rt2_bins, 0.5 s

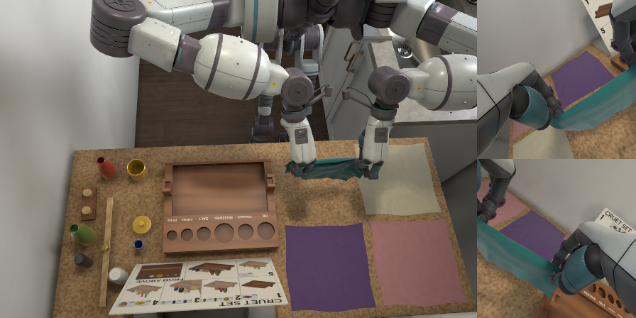R 561 -84 210, 1 2 -100, 99 12 1, 0, tips 23 50 151, 30 74 153, 6 66 154. L 563 100 211, 2 0 -100, -100 -1 -2, 0, tips 15 -68 145, 29 -55 150, 6 -81 152. Base. Camera 992 -303 1214, -40 4 -91, 3 100 3

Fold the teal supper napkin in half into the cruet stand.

0 152 78 137 129 123 130 255 128 128 128 128 128 128 128 128 128 151 77 138 129 121 129 255 128 128 128 128 128 128 128 128 128 128 128 128
